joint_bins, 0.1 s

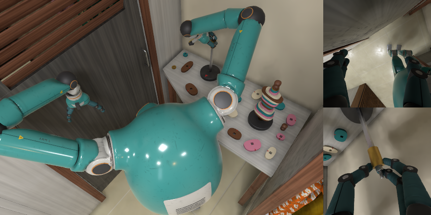R joints 125 73 -126 107 -105 90 -118, 471 -450 269, 15 -72 -68, 96 -5 27, 12, tips 0 -16 145, 12 20 147, -12 6 143. L joints -1 134 24 134 -55 69 -44, 278 282 285, 7 7 -100, -8 -99 -8, 126, tips 0 75 145, 12 -74 147, -12 -74 147. Torso joints 486. Base. Camera -387 74 1113, 55 -11 -82, -34 -93 -10

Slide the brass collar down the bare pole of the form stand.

117 124 128 127 122 123 136 0 128 126 128 128 130 130 128 129 128 128 128 128 128 128 128 128 255 128 128 128 128 128 128 128 128 128 128 128 128 128
